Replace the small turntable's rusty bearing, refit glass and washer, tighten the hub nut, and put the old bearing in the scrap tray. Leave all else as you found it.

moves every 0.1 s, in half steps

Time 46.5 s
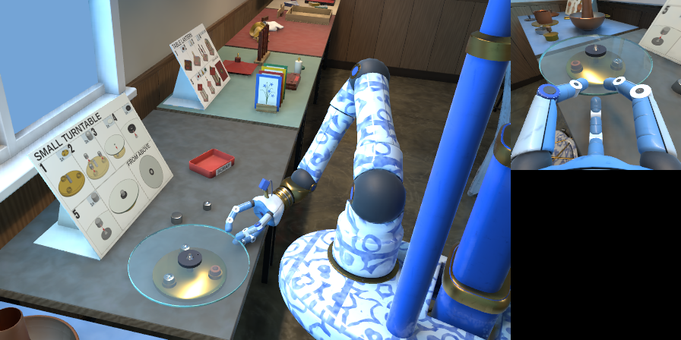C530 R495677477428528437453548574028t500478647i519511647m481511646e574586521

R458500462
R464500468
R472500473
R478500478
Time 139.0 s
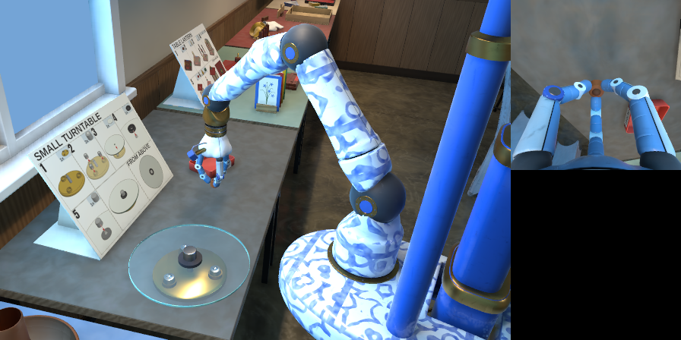C530 R479669532499600502464498593018t500484646i515509647m484509646e526559480

R488500612
R487500613504498502500
R487502613505496504500
R487502613505496504500
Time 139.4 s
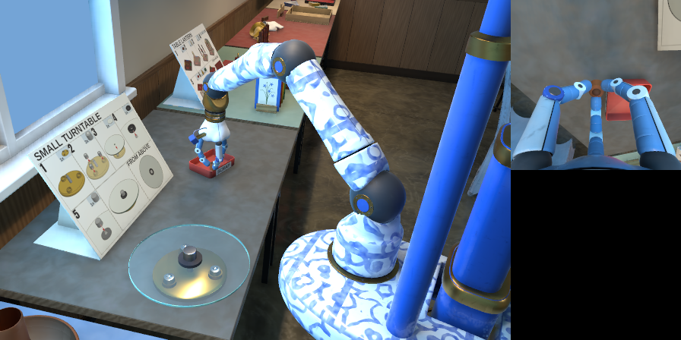C530 R476669556498600503461496592018t500484646i515509647m484509646e523570493

R488502612505498504500
R487502610505498504500
R487502606504496502500
R491512582504498502500
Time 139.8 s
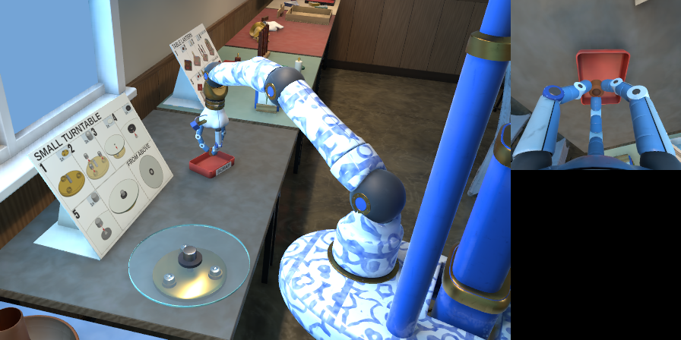C530 R474669579496600505459494591018t500484646i515509647m484509646e521590507

R494520552
R497512525
R498504508503498501500
R498500501
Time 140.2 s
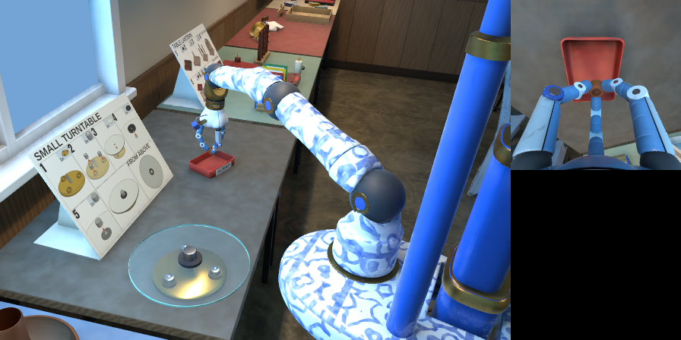C530 R474671584496600506459493591018t500484646i515509647m484509646e521600512

hold
hold
hold
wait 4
R501522497
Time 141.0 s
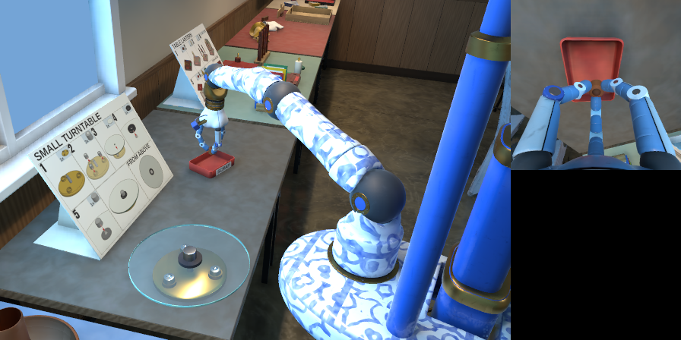C530 R474671584495600506459492591018t500484646i515509647m484509646e521600512

R501544497
R501548497
R499538498
R499528498
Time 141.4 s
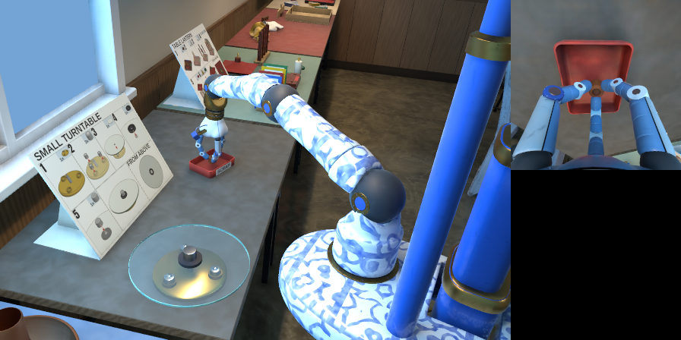C530 R474680583495600506459492591018t500484646i515509647m484509646e520603512

R500520500
hold
R502502499
hold
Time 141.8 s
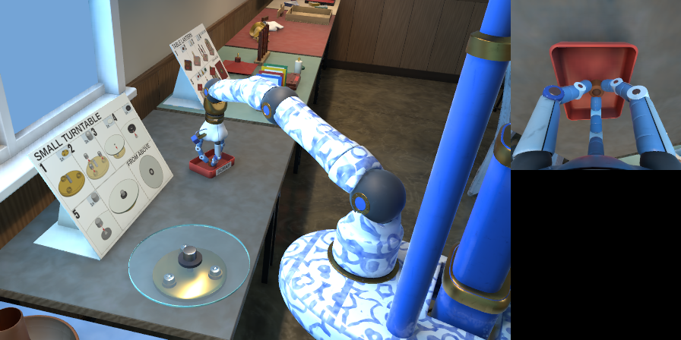C530 R474683583495600506459492591018t500484646i515509647m484510646e520603512

hold
Rt500506497i491495495m508495496
Rt500502499i497498499m503498499
Rt500499500i501500500m499500500
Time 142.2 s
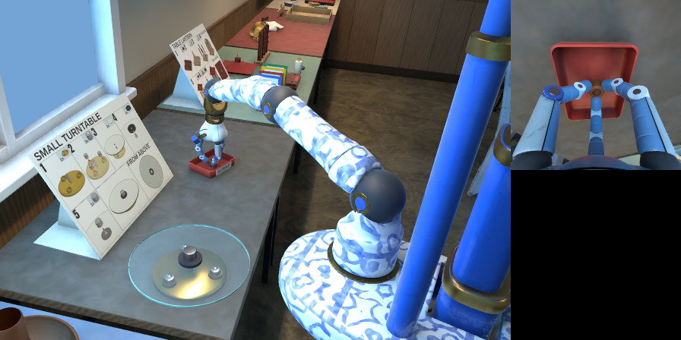C530 R474683583495600506459492591020t500484646i516510647m484510646e520603512

Rt500499500i501500500m499501500
Rt500498500i501501500m499501500
Rt500497500i502501500m498501500
Rt500494500i504502500m496502500
hold
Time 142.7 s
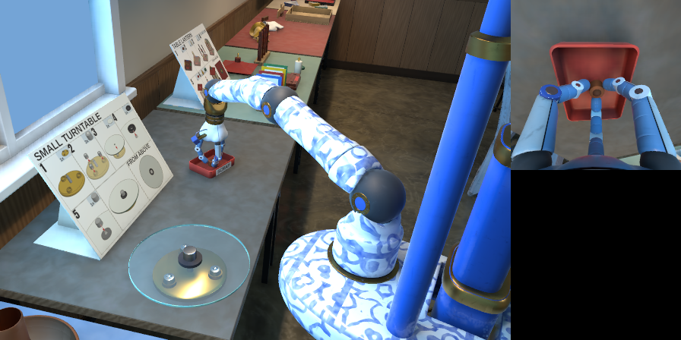C530 R474683583495600506459492591026t500480646i518511647m481512647e520603512

Rm498500500
Rt500498500
R500496500t500499500
R500478500
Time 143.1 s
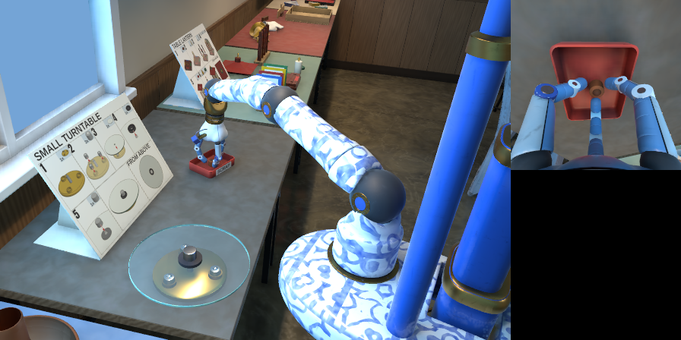C530 R474682583495600506459492591032t500476646i521512647m479512647e520603512

R500456500
R502434496
R507422489
R518420472499500498500
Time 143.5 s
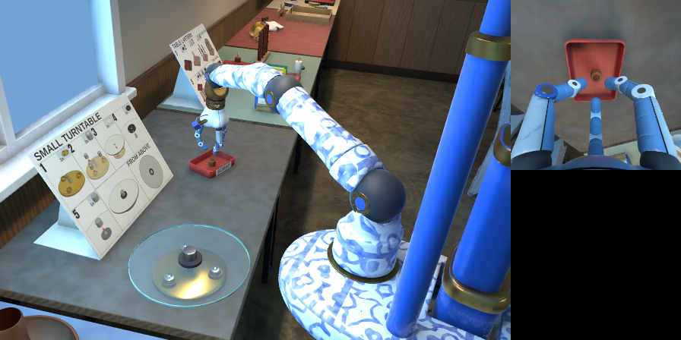C530 R475668581495600507459492591032t500476646i521512647m479512647e521596510

R529426459
R534436452
R533446450
R528458457
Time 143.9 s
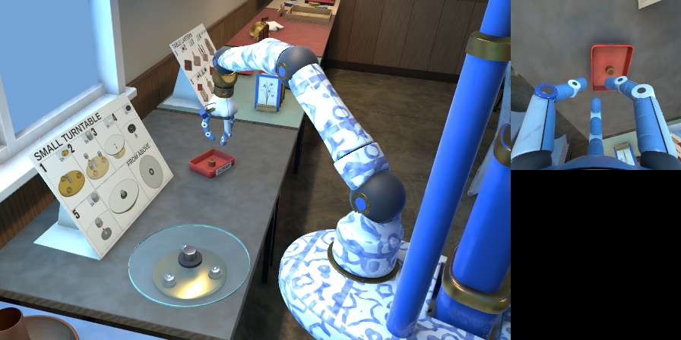C530 R482655571495600507459492591032t500476646i521512647m479512647e526576502

R519470470
R510484485
hold
hold
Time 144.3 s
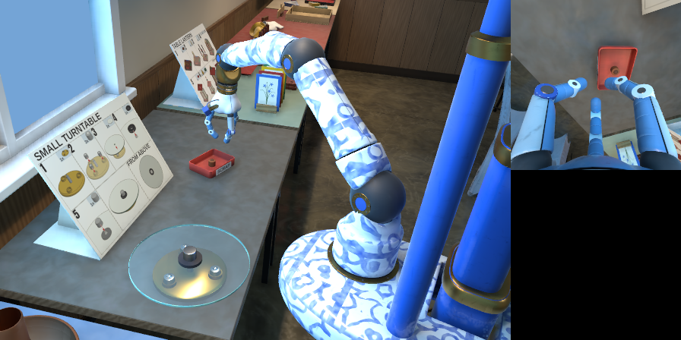C530 R483652569496600506459493591032t500476646i521512647m479512647e529570498

hold
hold
hold
hold
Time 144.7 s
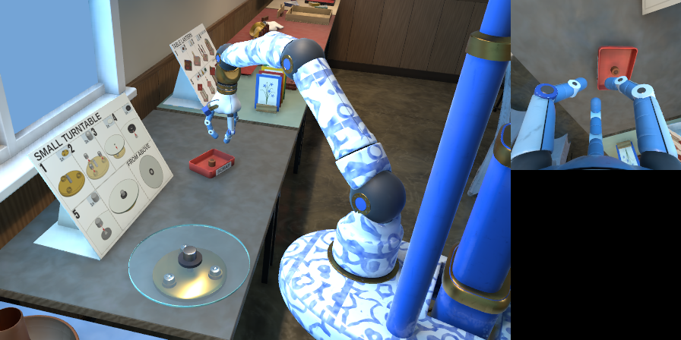C530 R483652569496600506459493591032t500476646i521512647m479512647e528570498

hold
hold
hold
hold
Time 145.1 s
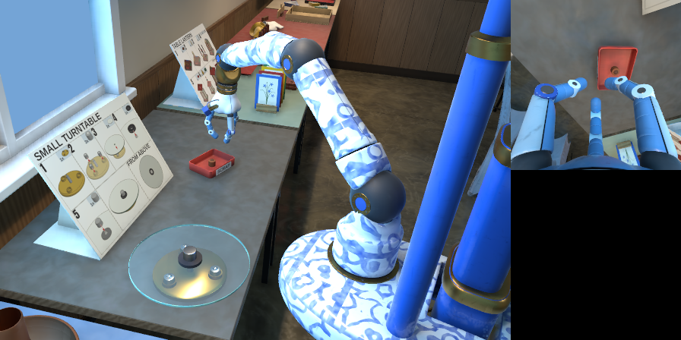C530 R483652569496600506459493591032t500476646i521512647m479512647e528570498

done
